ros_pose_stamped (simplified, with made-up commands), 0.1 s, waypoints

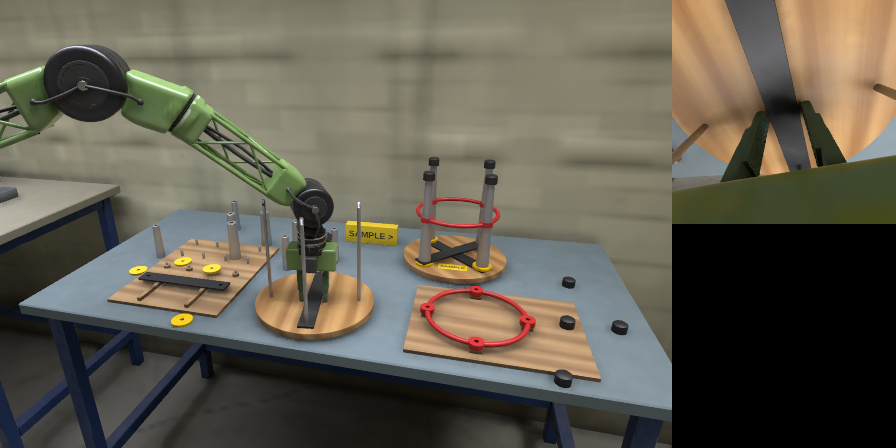R 1090 5 15, 0 0 -100, 93 -36 0, 44. Base. Camera 917 -926 584, 22 90 -37, 97 -25 -2
pose: {position: {x: 1.0899, y: 0.0054, z: 0.0149}, orientation: {x: -0.824, y: -0.567, z: 0.001, w: 0.001}}
gripper: {position: 0.0436}
base: {forward: 0.0000, left: 0.0000, turn_left: 0.000}

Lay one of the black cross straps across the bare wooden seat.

pose: {position: {x: 1.0902, y: 0.0054, z: 0.0612}, orientation: {x: -0.822, y: -0.569, z: 0.001, w: 0.004}}
base: {forward: 0.0001, left: 0.0000, turn_left: 0.000}
